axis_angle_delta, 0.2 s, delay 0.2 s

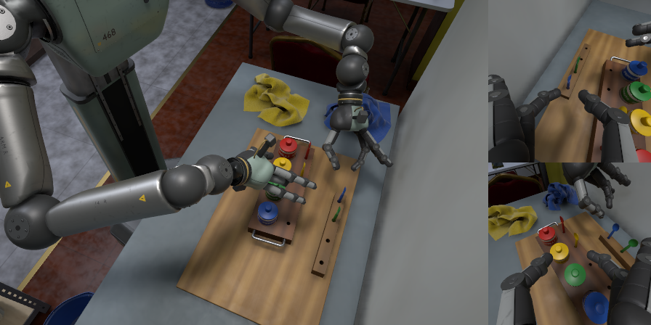R 551 22 981, 20 77 -60, 97 -23 3, 54, tips 0 -36 145, 23 103 129, 0 36 147, -23 102 129. L 679 142 957, 43 -65 -63, -83 -55 1, 27, tips 0 23 145, 23 -100 132, 0 -22 147, -23 -102 129. Base. Camera 751 -401 1664, -33 46 -83, 81 59 1

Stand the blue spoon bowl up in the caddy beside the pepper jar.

right position: -1.3 -7.9 0.9; rotation: 0.10 -0.02 -0.99 16.6; gripper: 6.0; thumb: 0.0 -0.3 0.0; index: 0.0 0.0 0.0; middle: 0.0 0.2 0.0; ring: 0.0 0.0 0.0
left position: 1.7 -1.8 -0.7; rotation: 0.10 0.01 -0.99 3.0; gripper: 2.7; thumb: 0.0 0.0 0.0; index: 0.0 -0.4 -0.4; middle: 0.0 0.0 0.0; ring: 0.0 0.0 0.0
base: 0.0 0.0 0.0
